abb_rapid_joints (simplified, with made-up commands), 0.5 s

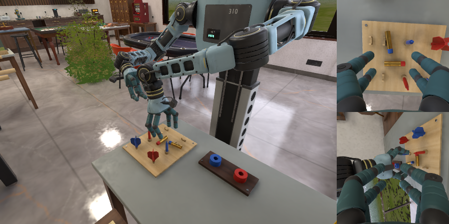R joints 5 44 -13 107 -76 60 -67, 462 -132 178, 25 90 -36, -9 -35 -93, 26, tips 19 -21 131, 19 21 131, -19 21 131, -19 -21 131. L joints 79 0 -104 67 80 -88 -107, 466 6 74, -2 28 -96, 100 5 0, 65, tips 19 41 131, 19 -41 131, -19 -41 131, -19 41 131. Torso joints 746. Base. Camera 828 403 487, -59 -61 -53, -71 70 -2
T_ROB_R: MoveAbsJ [4.8,44.1,-13.2,107.4,-76.1,59.6,-66.6], v10, fine, tool0;
T_ROB_R: g_MoveTo 26.1;
T_ROB_R: Set_thumb [18.6,-21.2,131.1];
T_ROB_R: Set_index [18.6,21.0,130.8];
T_ROB_R: Set_middle [-18.6,21.0,130.8];
T_ROB_R: Set_ring [-18.6,-21.0,130.8];
T_ROB_L: MoveAbsJ [79.3,-0.1,-104.0,67.1,80.5,-88.4,-107.2], v10, fine, tool0;
T_ROB_L: g_MoveTo 65.2;
T_ROB_L: Set_thumb [18.6,40.6,130.7];
T_ROB_L: Set_index [18.6,-40.9,130.8];
T_ROB_L: Set_middle [-18.6,-40.8,130.8];
T_ROB_L: Set_ring [-18.6,40.8,130.8];
Set_torso [746.2];
Set_base [0.0,0.0,0.0];

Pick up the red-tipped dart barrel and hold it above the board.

T_ROB_R: Set_thumb [18.6,-20.9,130.5];
T_ROB_R: Set_index [18.6,21.1,130.7];
T_ROB_R: Set_middle [-18.6,21.1,130.7];
T_ROB_R: Set_ring [-18.6,-21.1,130.7];
T_ROB_L: MoveAbsJ [74.4,-2.0,-106.0,60.6,77.5,-84.0,-109.9], v100, fine, tool0;
T_ROB_L: g_MoveTo 65.4;
T_ROB_L: Set_thumb [18.6,40.7,130.7];
T_ROB_L: Set_index [18.6,-41.3,130.9];
T_ROB_L: Set_middle [-18.6,-41.3,130.9];
T_ROB_L: Set_ring [-18.6,41.3,130.9];
Set_base [0.0,0.1,0.0];
